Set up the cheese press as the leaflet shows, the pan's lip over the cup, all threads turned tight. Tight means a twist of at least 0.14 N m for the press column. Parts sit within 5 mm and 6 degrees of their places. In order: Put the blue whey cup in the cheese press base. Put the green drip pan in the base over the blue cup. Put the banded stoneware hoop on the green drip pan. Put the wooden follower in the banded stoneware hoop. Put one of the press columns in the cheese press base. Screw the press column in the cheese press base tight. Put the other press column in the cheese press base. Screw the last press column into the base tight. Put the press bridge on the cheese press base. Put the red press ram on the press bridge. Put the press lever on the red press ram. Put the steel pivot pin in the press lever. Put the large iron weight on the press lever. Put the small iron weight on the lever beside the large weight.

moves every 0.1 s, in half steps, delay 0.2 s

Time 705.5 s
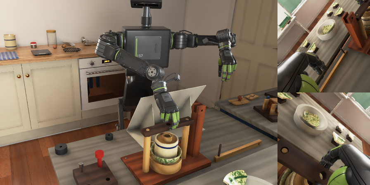C522 R532622471501600500545500411033t515523624i524570625m507570625r490543556l478542550e461559538 L611594548500600500498500600054t515488624i524419626m506418625r490460566l478461560e646562639

R497504503
hold
hold
Rt503517496i499492498m499491498
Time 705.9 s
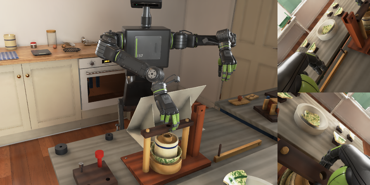C522 R532623471501600500545499411033t515523624i524570625m507570625r490543556l478542550e461559538 L611594548500600500498500600054t515488624i524419626m506418625r490460566l478461560e646562639

Rt501506499i500497499m500497499
Rt500499500i500501500m500501500
Rt500497500i500503500m500503500
Rt500496500i500505500m500505500
Rt500489500i500512500m500512500r500500503l500498504
Rt500491500i500509500m500509500r500499503l500499503
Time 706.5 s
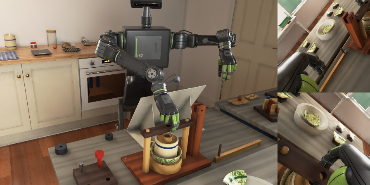C522 R532623471501600500545499411037t515520624i524572625m507572625r490543556l478542550e460559538 L611594548500600500498500600054t515488624i524419626m506418625r490460566l478461560e646562639

Rt500495500r500498507l501498505
Rr500499503
Rr500500502l500500502
R498498501r500500502l500500502
